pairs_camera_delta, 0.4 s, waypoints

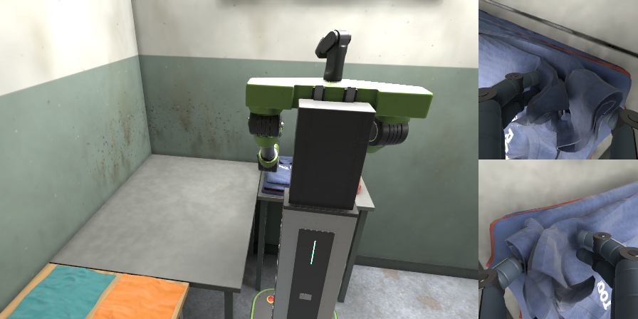R 401 18 1832, -6 99 13, -21 11 -97, 41, tips 0 -30 145, 12 28 146, -12 28 146. L 204 9 1845, -6 99 12, -9 -13 99, 41, tips 0 30 145, 12 -28 146, -12 -29 146. Base. Camera 1760, 2 -89 -46

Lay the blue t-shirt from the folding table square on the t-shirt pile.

R: position x=+1 y=-6 z=+3 grip=-1 thumb thumb_x=+0 thumb_y=+0 thumb_z=+0 index index_x=+0 index_y=+0 index_z=+0 middle middle_x=+0 middle_y=+0 middle_z=+0 | L: position x=+2 y=-6 z=+3 grip=-18 thumb thumb_x=+0 thumb_y=-14 thumb_z=-4 index index_x=+0 index_y=+10 index_z=-3 middle middle_x=+0 middle_y=+10 middle_z=-2 | base forward=+0 left=+0 turn_left=+0.0
